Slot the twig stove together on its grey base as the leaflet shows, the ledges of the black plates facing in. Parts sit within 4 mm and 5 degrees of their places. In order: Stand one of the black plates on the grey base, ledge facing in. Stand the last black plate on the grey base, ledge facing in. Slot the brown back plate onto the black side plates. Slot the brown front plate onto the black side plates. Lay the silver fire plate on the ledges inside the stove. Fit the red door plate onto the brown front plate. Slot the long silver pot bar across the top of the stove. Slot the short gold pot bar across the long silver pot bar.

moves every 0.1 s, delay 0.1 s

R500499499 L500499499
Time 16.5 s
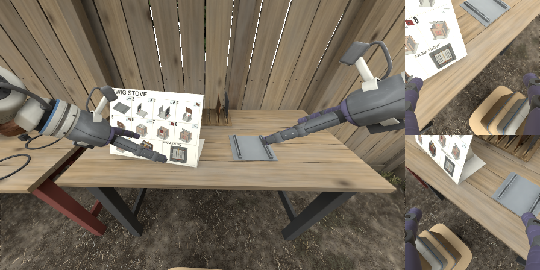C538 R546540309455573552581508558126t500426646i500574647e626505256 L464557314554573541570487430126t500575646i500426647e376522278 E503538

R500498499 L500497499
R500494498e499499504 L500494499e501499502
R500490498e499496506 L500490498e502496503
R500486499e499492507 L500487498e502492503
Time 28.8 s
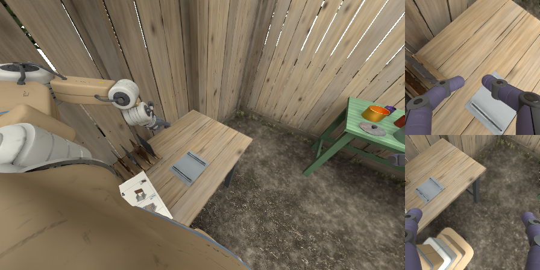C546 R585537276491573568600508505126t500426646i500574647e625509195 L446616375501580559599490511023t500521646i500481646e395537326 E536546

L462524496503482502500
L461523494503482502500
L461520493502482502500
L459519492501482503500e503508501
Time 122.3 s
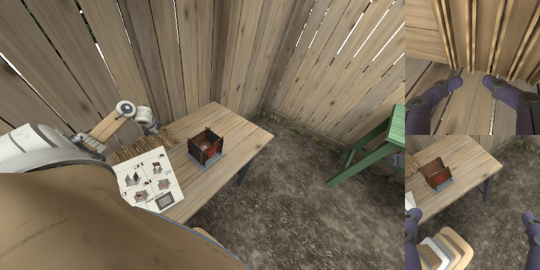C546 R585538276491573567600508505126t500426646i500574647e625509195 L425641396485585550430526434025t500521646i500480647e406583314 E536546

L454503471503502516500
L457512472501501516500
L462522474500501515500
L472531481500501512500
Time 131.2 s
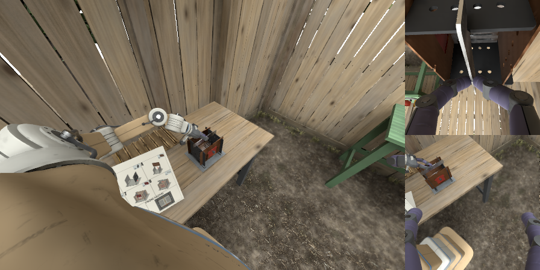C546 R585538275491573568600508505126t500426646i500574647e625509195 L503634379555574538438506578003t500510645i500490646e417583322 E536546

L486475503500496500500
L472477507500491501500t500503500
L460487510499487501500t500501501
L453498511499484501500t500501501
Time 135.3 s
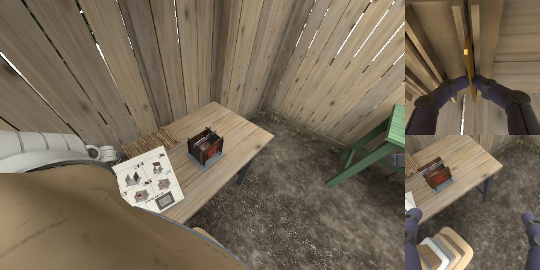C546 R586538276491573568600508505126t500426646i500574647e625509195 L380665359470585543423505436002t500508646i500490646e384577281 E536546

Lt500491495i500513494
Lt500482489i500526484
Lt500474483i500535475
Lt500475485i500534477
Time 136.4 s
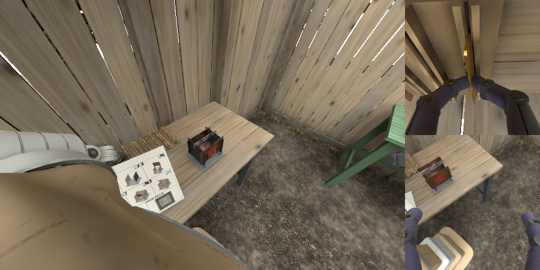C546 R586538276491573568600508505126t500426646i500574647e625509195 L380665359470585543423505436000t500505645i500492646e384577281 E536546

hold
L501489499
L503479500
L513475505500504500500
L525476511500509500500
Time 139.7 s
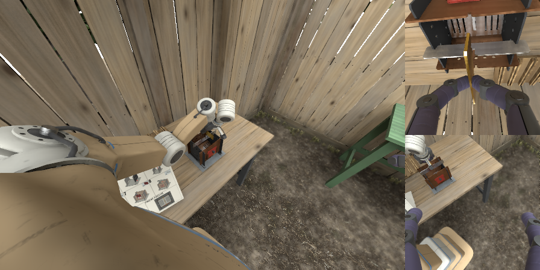C546 R585538275491573568600508505126t500426646i500574647e624508195 L505623378470585544422504438000t500505645i500492646e471586319 E536546

L500505498
hold
hold
hold
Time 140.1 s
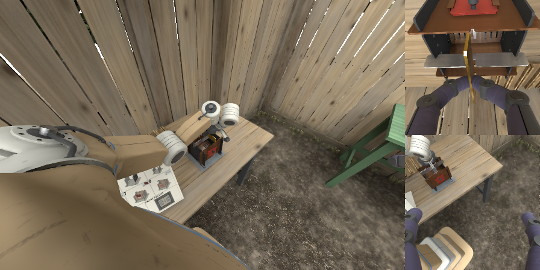C546 R585538275491573568600508505126t500426646i500574647e624508195 L507626376469585543424504436000t500505645i500492646e472586319 E536546

hold
hold
L498498499
hold
hold
L498499499
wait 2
L498500499501500499500
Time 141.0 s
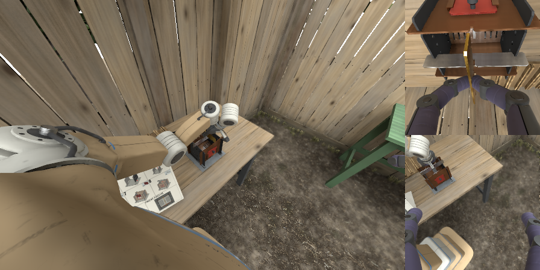C546 R585538275491573568600508505126t500426646i500574647e624508195 L507626376469585543423504436000t500505645i500492646e471586319 E536546

L497502498503500499500
L496503498503500498500
L497503499502501498500
L497503500
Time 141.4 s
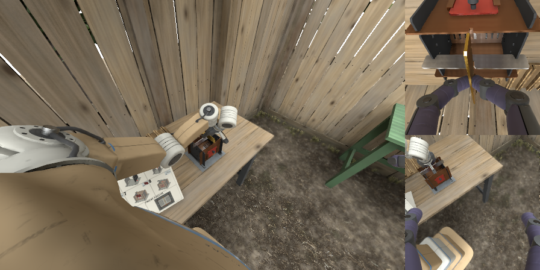C546 R585538275491573568600508505126t500426646i500574647e624508195 L506627376470584545423507436000t500505645i500492646e469588318 E536546

L498503499501500500500
L499505499
L499506499
L499507499
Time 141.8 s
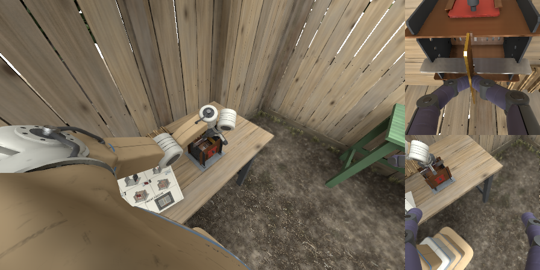C546 R585538275491573568600508505126t500426646i500574647e624508195 L506629376471584547423509437000t500505645i500492646e468588319 E536546

L498509499
L498508499
L499507499
L499507499
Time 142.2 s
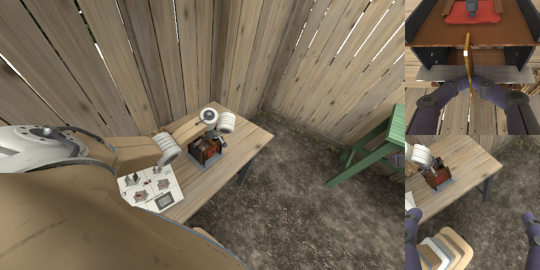C546 R585538275491573568600508505126t500426646i500574647e624508195 L506634376471583547423509437000t500505645i500492646e467588319 E536546

L499506500
L499504499
hold
hold
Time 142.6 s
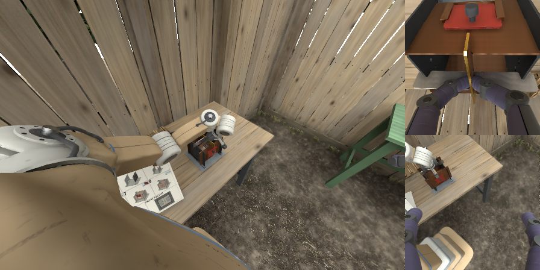C546 R585538275491573568600508505126t500426646i500574647e624508195 L506636376471583547423509436000t500505645i500492646e466588320 E536546

hold
L499498499t500488494i500520490
L499497499t500501500i500501500
L498495499t500502500i500498500
L498492499t500503500i500496500
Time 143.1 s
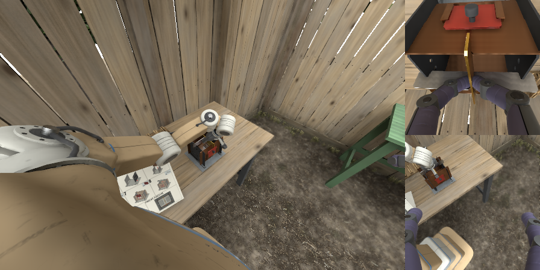C546 R585538275491573568600508505126t500426646i500574647e624508195 L506636376471584547423509437000t500506646i500492646e466588320 E536546

L498486499t500511500i500490500
L499479500t500524500i500477500
L501471502t500520500i500482500
L503464506
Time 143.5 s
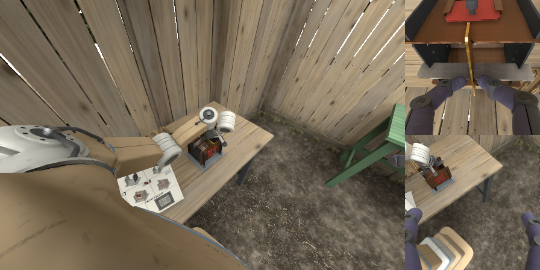C546 R585538275491573568600508505126t500426646i500574647e624508195 L506631376471584547423509437022t500519646i500481646e467588319 E536546

L506465512
L509470517
L509478516
L507485512
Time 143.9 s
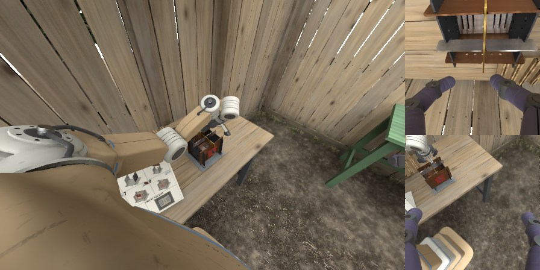C546 R585538275491573568600508505126t500426646i500574647e624508195 L508619380471584547423509437045t500531646i500470646e473582322 E536546

L503492506
hold
L498498499
hold
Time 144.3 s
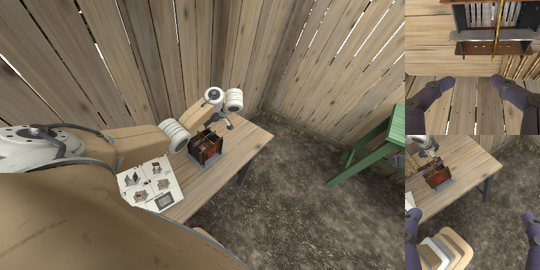C546 R585538275491573568600508505126t500426646i500574647e624508195 L511614385471584547423509437045t500531646i500469646e475577325 E536546

hold
hold
hold
hold
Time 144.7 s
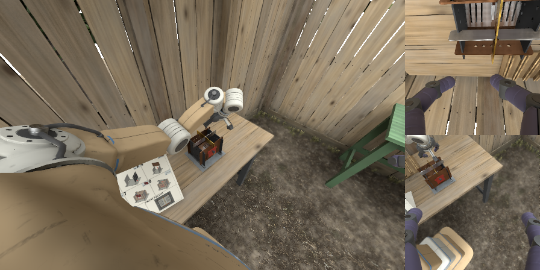C546 R585538275491573568600508505126t500426646i500574647e624508195 L511614385471584547423509437045t500531646i500469646e475578325 E536546

hold
hold
hold
hold
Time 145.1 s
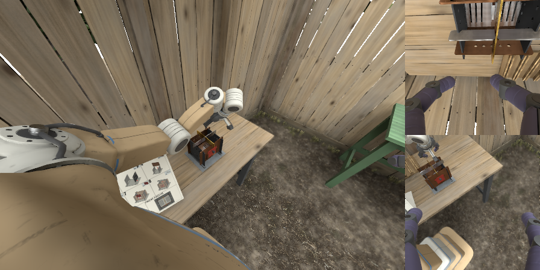C546 R585538275491573568600508505126t500426646i500574647e624508195 L511614385471584547423509437045t500531646i500469646e475578325 E536546

done
